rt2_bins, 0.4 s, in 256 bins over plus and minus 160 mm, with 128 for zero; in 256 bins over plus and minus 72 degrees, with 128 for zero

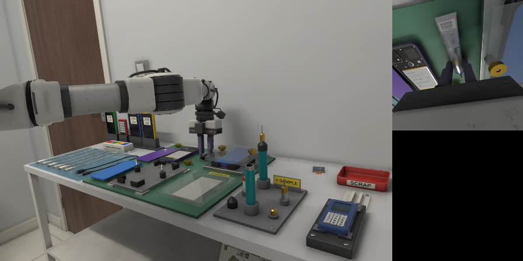R 863 -141 878, -10 1 -100, -10 -100 0, 24. Base. Camera 11 -576 1169, 86 47 -21, 46 -88 -8

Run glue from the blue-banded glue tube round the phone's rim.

0 121 141 172 126 118 127 206 128 128 128
